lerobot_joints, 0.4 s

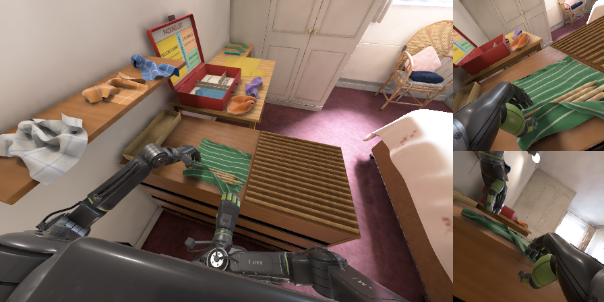R joints 23 7 -101 93 -60 -95 106, 336 74 685, 71 10 -70, 71 -7 70, 36, tips 15 22 125, 21 73 125, 4 73 125, -13 73 122, -27 75 109. L joints 7 45 -18 116 39 -59 30, 455 235 749, 5 -23 -97, -99 11 -8, 27, tips 15 -26 124, 21 -68 125, 4 -68 125, -13 -69 121, -28 -70 109. Torso joints 344. Base. Head 12 50. Camera 96 18 1309, 63 13 -77, 21 -98 0
{"right_j1.pos": 23.0, "right_j2.pos": 7.3, "right_j3.pos": -101.1, "right_j4.pos": 92.6, "right_j5.pos": -59.9, "right_j6.pos": -94.7, "right_j7.pos": 106.3, "right_grip.pos": 38, "right_thumb_x.pos": 15.2, "right_thumb_y.pos": 21.6, "right_thumb_z.pos": 124.7, "right_index_x.pos": 21.0, "right_index_y.pos": 72.5, "right_index_z.pos": 125.3, "right_middle_x.pos": 4.0, "right_middle_y.pos": 73.0, "right_middle_z.pos": 125.4, "right_ring_x.pos": -12.8, "right_ring_y.pos": 73.4, "right_ring_z.pos": 122.0, "right_little_x.pos": -27.4, "right_little_y.pos": 74.6, "right_little_z.pos": 109.1, "left_j1.pos": 7.1, "left_j2.pos": 45.3, "left_j3.pos": -18.0, "left_j4.pos": 115.5, "left_j5.pos": 38.9, "left_j6.pos": -59.4, "left_j7.pos": 30.1, "left_grip.pos": 28, "left_thumb_x.pos": 14.9, "left_thumb_y.pos": -26.0, "left_thumb_z.pos": 124.0, "left_index_x.pos": 21.0, "left_index_y.pos": -68.0, "left_index_z.pos": 125.3, "left_middle_x.pos": 4.1, "left_middle_y.pos": -68.0, "left_middle_z.pos": 125.4, "left_ring_x.pos": -12.9, "left_ring_y.pos": -69.1, "left_ring_z.pos": 121.2, "left_little_x.pos": -27.7, "left_little_y.pos": -70.3, "left_little_z.pos": 109.4, "t1.pos": 344.4, "forward.pos": 0.0, "left.pos": 0.0, "turn_left.pos": 0.0, "pan.pos": 11.9, "tilt.pos": 50.0}

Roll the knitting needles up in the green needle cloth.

{"right_j1.pos": 23.3, "right_j2.pos": 8.4, "right_j3.pos": -101.1, "right_j4.pos": 94.6, "right_j5.pos": -60.3, "right_j6.pos": -95.1, "right_j7.pos": 105.5, "right_grip.pos": 35, "right_thumb_x.pos": 15.2, "right_thumb_y.pos": 21.1, "right_thumb_z.pos": 124.8, "right_index_x.pos": 20.9, "right_index_y.pos": 73.1, "right_index_z.pos": 125.4, "right_middle_x.pos": 4.0, "right_middle_y.pos": 68.7, "right_middle_z.pos": 124.5, "right_ring_x.pos": -12.8, "right_ring_y.pos": 73.3, "right_ring_z.pos": 122.0, "right_little_x.pos": -27.5, "right_little_y.pos": 74.4, "right_little_z.pos": 109.0, "left_j1.pos": 7.1, "left_j2.pos": 45.3, "left_j3.pos": -18.0, "left_j4.pos": 115.5, "left_j5.pos": 38.9, "left_j6.pos": -59.4, "left_j7.pos": 30.1, "left_grip.pos": 28, "left_thumb_x.pos": 15.2, "left_thumb_y.pos": -26.4, "left_thumb_z.pos": 124.1, "left_index_x.pos": 21.0, "left_index_y.pos": -67.3, "left_index_z.pos": 125.3, "left_middle_x.pos": 4.1, "left_middle_y.pos": -67.5, "left_middle_z.pos": 125.3, "left_ring_x.pos": -12.9, "left_ring_y.pos": -69.1, "left_ring_z.pos": 121.1, "left_little_x.pos": -27.6, "left_little_y.pos": -70.5, "left_little_z.pos": 109.5, "t1.pos": 344.4, "forward.pos": 0.0, "left.pos": 0.0, "turn_left.pos": 0.0, "pan.pos": 11.8, "tilt.pos": 50.0}
